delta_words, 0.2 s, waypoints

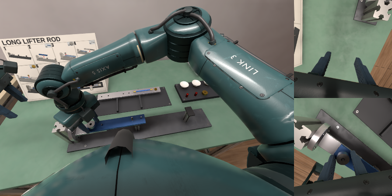R -205 382 193, 0 100 0, 48 0 88, 37. L -435 308 222, 0 100 0, 18 1 -98, 57. Base. Head -10 50. Camera 485, 0 77 64, 100 0 0

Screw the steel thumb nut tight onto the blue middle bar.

R right 0 ccw 26 tipleft 1 L tipaway 0 B500500500
